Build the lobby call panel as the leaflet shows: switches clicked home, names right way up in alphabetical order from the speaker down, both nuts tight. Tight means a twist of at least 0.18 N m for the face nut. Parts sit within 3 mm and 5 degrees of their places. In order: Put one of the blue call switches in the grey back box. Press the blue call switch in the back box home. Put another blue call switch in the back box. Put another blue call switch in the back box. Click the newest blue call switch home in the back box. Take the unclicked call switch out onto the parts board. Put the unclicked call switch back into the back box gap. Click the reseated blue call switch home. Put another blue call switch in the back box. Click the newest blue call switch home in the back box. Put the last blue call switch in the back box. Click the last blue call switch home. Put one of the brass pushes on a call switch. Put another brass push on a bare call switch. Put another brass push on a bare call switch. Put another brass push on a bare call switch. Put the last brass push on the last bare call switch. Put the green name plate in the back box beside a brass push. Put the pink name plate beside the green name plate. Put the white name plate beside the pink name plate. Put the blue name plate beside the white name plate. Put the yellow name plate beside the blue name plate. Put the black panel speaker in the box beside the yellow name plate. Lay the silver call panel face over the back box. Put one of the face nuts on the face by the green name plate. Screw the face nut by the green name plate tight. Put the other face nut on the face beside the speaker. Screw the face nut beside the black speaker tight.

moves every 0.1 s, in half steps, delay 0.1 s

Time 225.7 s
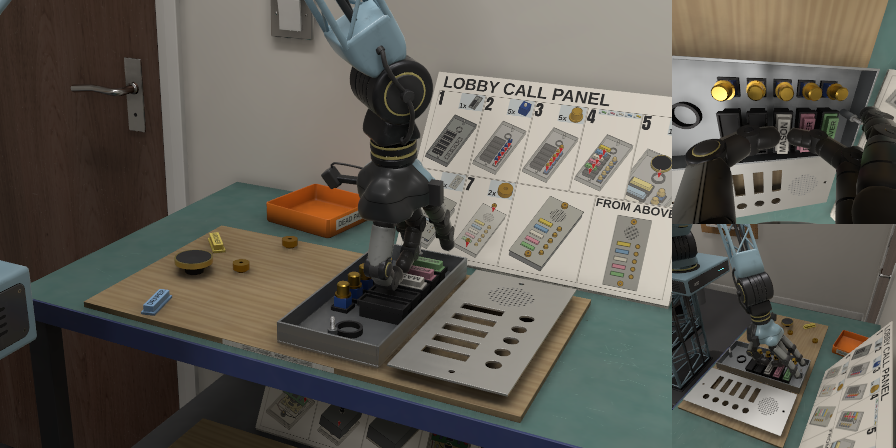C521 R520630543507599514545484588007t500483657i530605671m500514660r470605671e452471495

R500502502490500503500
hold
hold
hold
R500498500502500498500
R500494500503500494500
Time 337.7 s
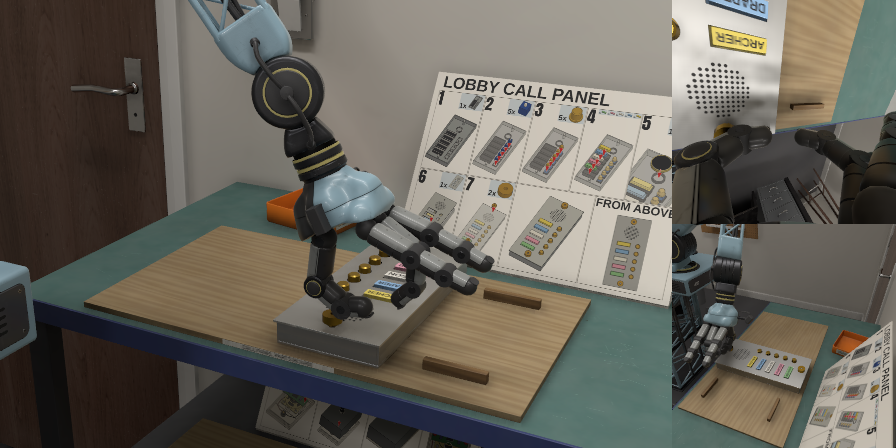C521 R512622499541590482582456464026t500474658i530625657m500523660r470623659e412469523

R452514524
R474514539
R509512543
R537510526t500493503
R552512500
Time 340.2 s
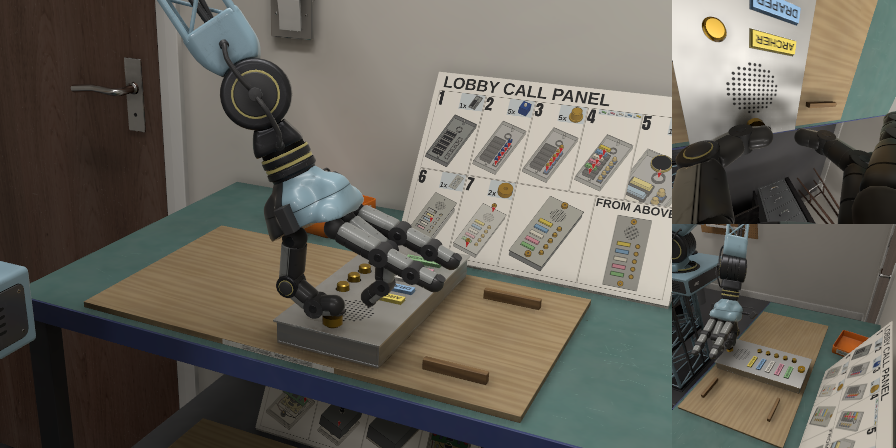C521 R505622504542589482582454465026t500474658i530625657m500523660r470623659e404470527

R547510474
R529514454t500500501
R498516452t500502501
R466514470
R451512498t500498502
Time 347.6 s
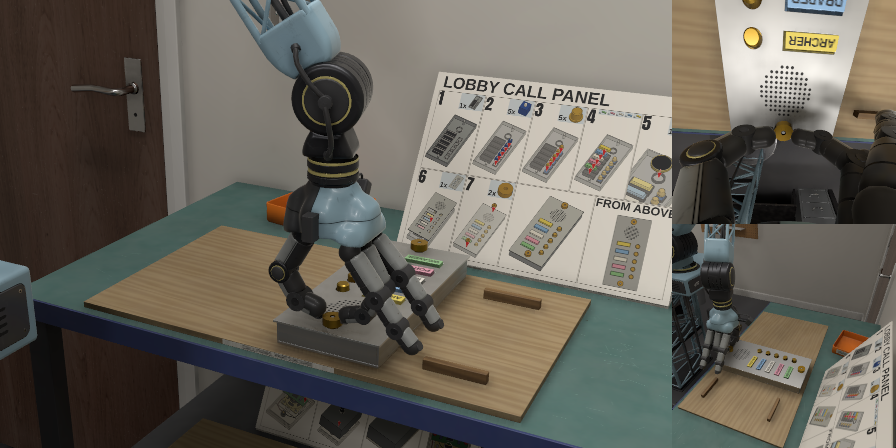C521 R497628506500600500589500454018t500478658i530619662m500519660r470616665e426466512

R498502500500550500500i500496503m500492497r500503498
R498502500500558502500t500504498i500497502m500491497
R498500500500564502500t500505498i500497503m500491496r500499500
R498500500500570500500t500505498i500496503m500490496r500499501e480520537
R498502500500570500500t500506497m500489495r500498502
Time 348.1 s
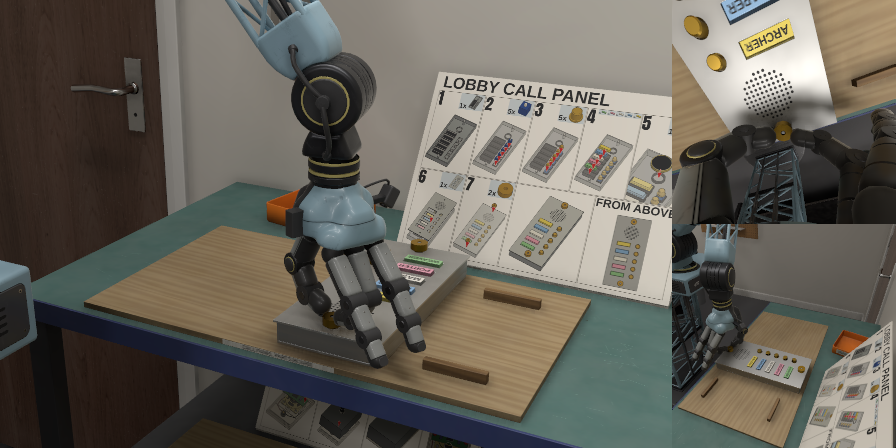C521 R497628506500600500562500422016t500478657i530615665m500518659r470618663e423469518

R500502500500564500500i500499501r500495504
R500502500500538500500t500507496i500498501m500487494r500498501
R500502500500514500500t500508496r500499500
Ri500499500m500486494r500499501
Rt500509495i500497501m500485493r500495503
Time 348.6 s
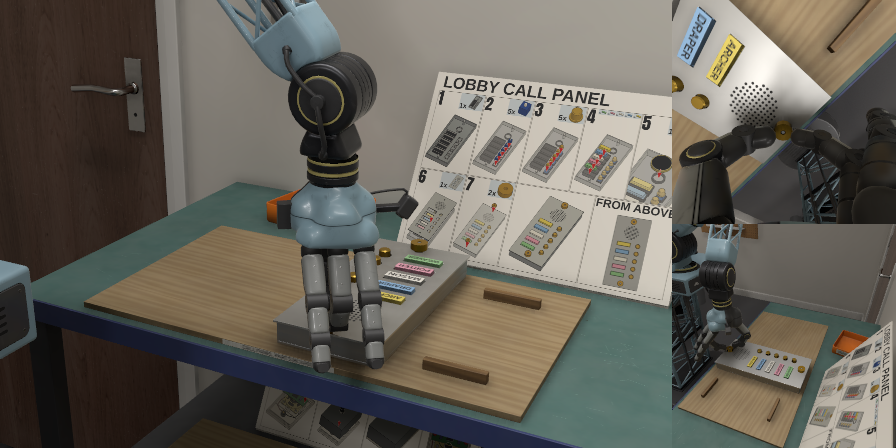C521 R497628506500600500516500401017t500478658i530610668m500518660r470614665e420473524

hold
R500502500500510500500t500510495i500496502m500484492r500498501
R500502500500522500500i500497502r500496502
R500502500500528500500t500511494m500483491r500495503
R500502500498526500500
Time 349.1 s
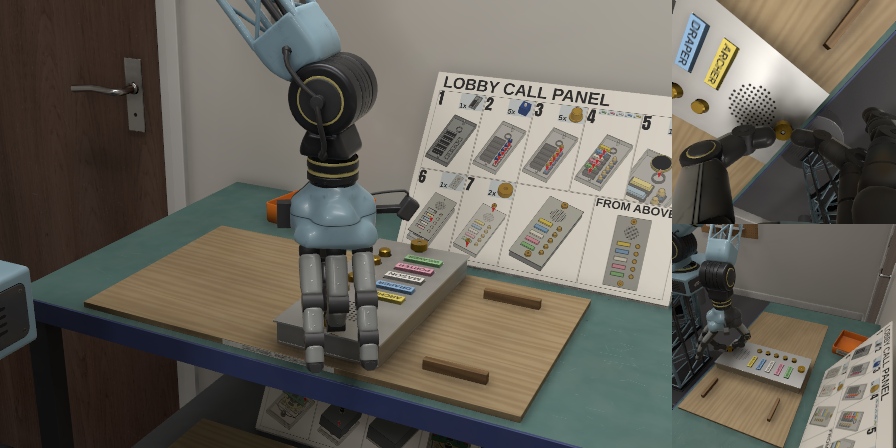C521 R497628506500600500511500401017t500478658i530607669m500518660r470610668e420473525

R500502500498516500500t500512493i500498502m500482490r500496503
Rt500513493i500497502m500481490r500497502
Rm500480489r500497502
Rt500514493i500497502m500479489
R500502500500502500500
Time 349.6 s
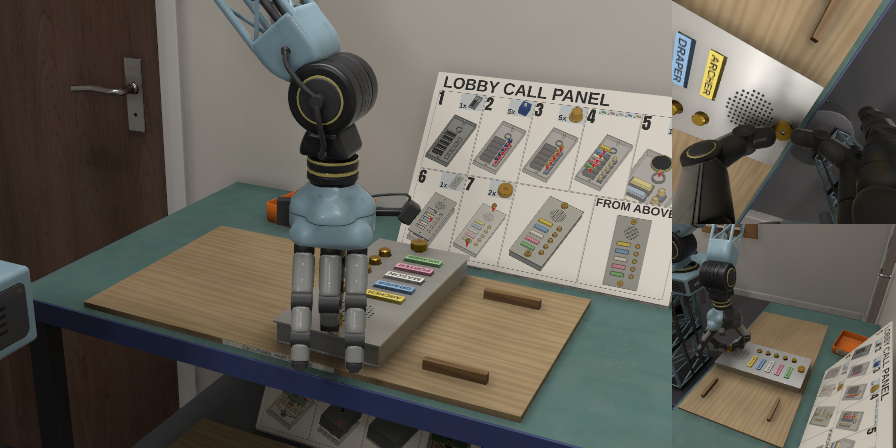C521 R497628506500600500495500400016t500478658i530603672m500518660r470604672e419475528

R500502500500512500500t500514492i500497501m500478488r500498501e495508511
R500502500500522500500t500515492m500477487r500498501
R500502500500526500500
R500502500500524500500t500516491i500498501m500476486r500497501
R500502500500516500500
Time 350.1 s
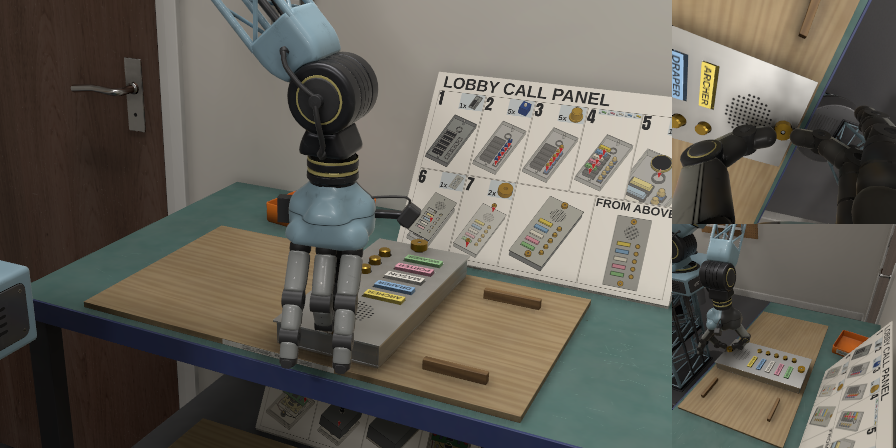C521 R497628506500600500480500402016t500479658i530600674m500518660r470601674e418476530

Rt500516490i500497502m500475485r500496502
hold
Ri500497501r500497502
R500502500500504500500
R500502500500512500500
R500502500500522500500
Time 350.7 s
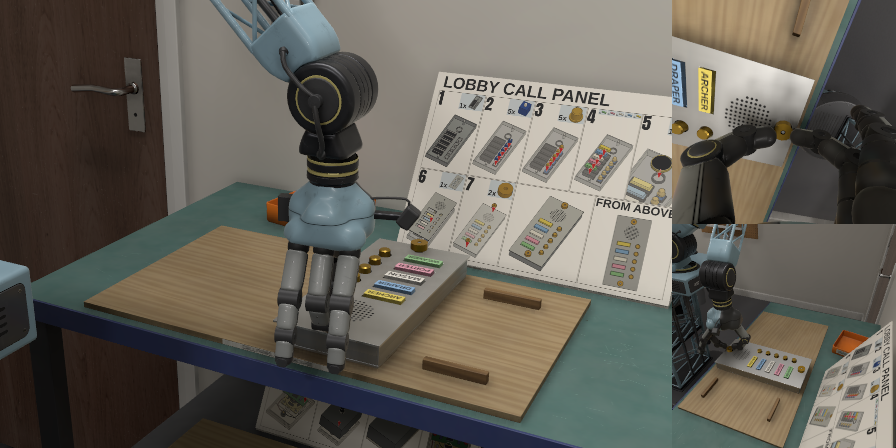C521 R497628506500600500474500403016t500479658i530595676m500518660r470596676e417477530

R500502500500528500500
R500502500500528500500
R500502498500518500500
hold
hold
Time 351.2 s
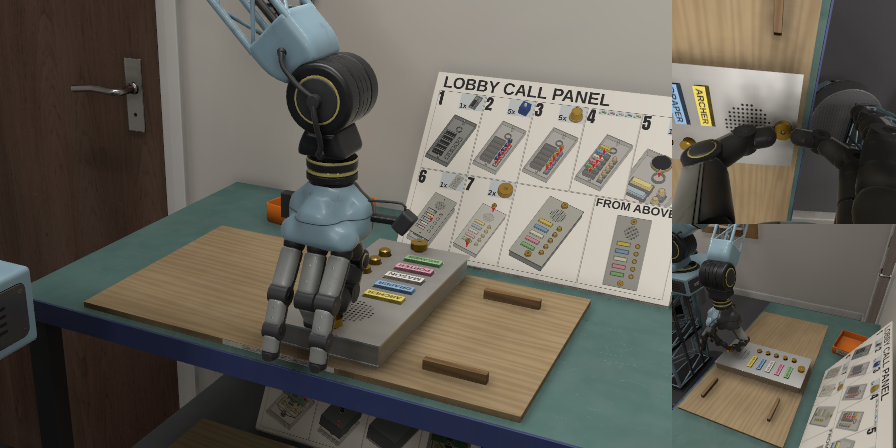C521 R497627506500600500456500410016t500478658i530595676m500518660r470596676e416479533

Rt500513492m500480489
Rt500504498m500493497
Rt500499500m500500501
Rm500501500
Rt500499500
Rt500498500m500502500
Rt500496500m500504500
Rt500492500i500510495m500507500r500510495
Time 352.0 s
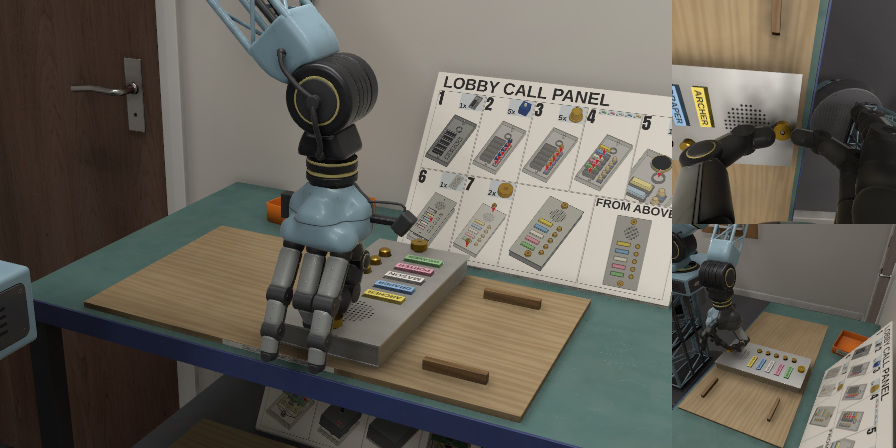C521 R497628506500600500455500411017t500477658i530595676m500518660r470596676e416479533

Rt500490500i500516491m500510500r500517490
Rt500493500i500522487r500517490
Rt500497500i500519488r500515490
Ri500514490r500514489
Ri500508494m500501500r500511491
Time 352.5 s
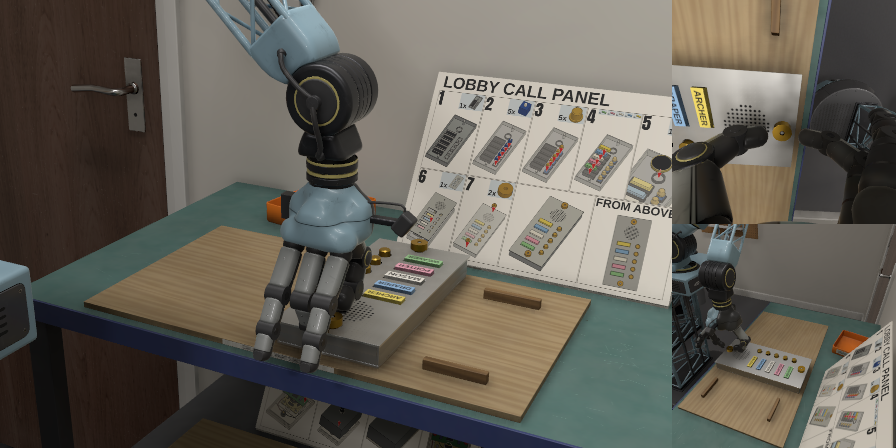C521 R497628506500600500455500411037t500468658i530616664m500528660r470613666e416479533

Ri500503497
Ri500504497
Ri500502498
R500498500r500501499
R500490500
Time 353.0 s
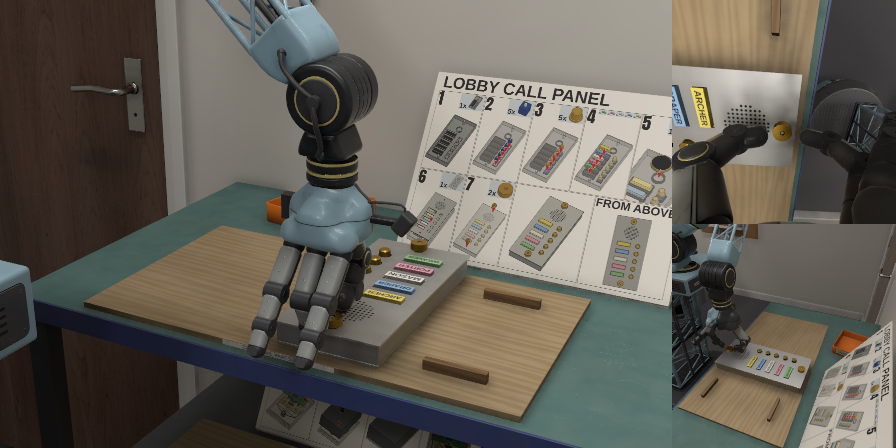C521 R497628506500600500455500411038t500468658i530625657m500529660r470624658e416479533

R498480500i500502498
R494464497e471484493
R485446492
R472432483
R459426473
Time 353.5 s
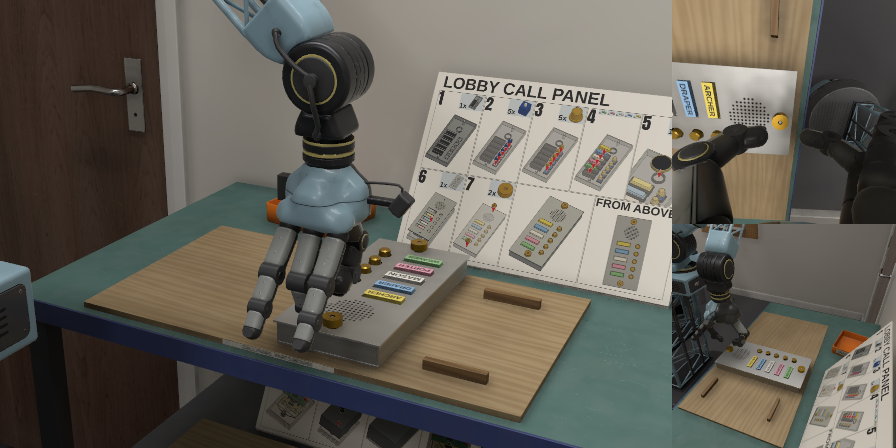C521 R495620505500600501455501411038t500468658i530622659m500529660r470625657e410475530

R448426466
R443428462
R445434464e426458450
R450440468e431468458
R461454476e446476466
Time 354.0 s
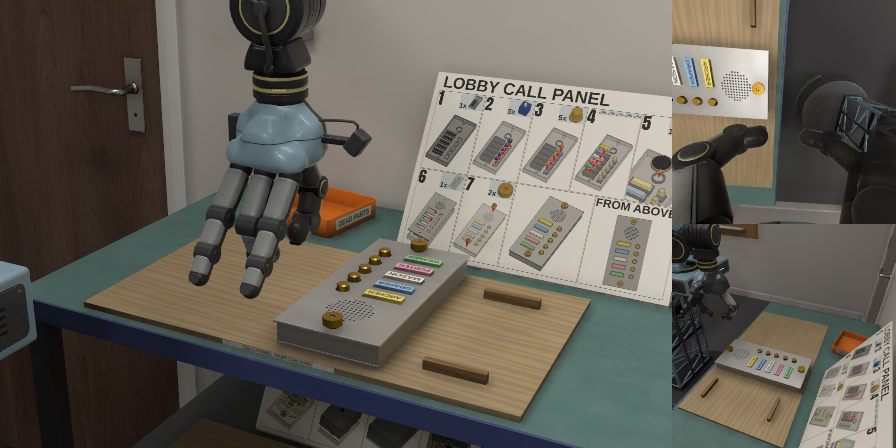C521 R483602498501600501455501411038t500468658i530622659m500529660r470625657e391460515

R474470483e463486478
R487484491e481496492
Re494500501
hold
hold
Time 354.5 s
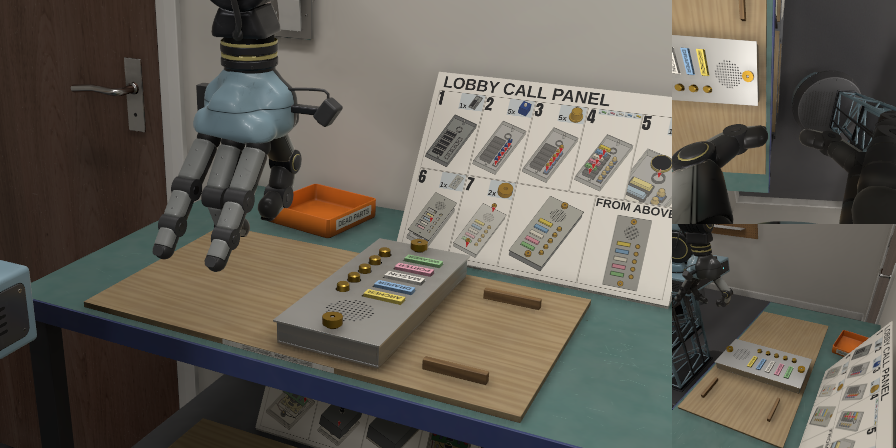C521 R475592493500600501455501411038t500468658i530622659m500529660r470625657e382456510

hold
hold
hold
hold
hold
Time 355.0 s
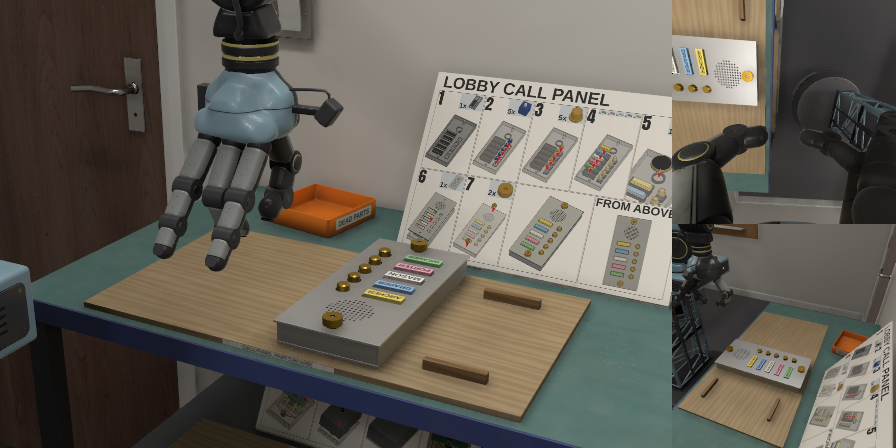C521 R475592493500600500455500411038t500468658i530622659m500529660r470625657e382456510

hold
hold
hold
hold
hold
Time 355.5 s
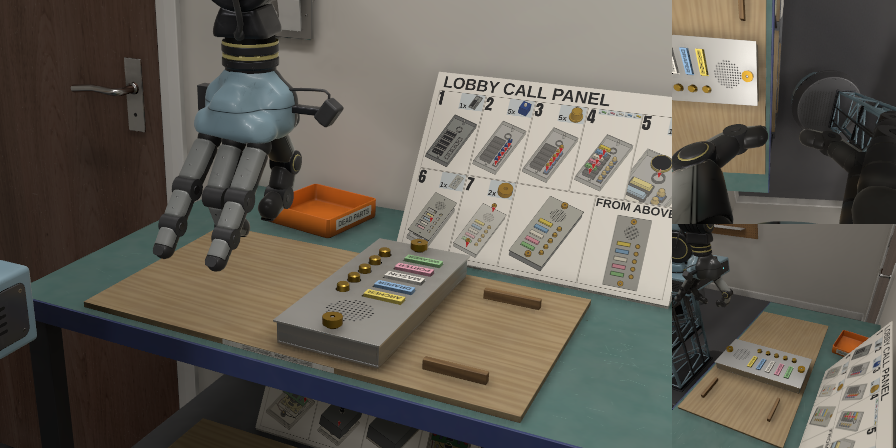C521 R475592493500600500455500411038t500468658i530622659m500529660r470625657e382456510

done
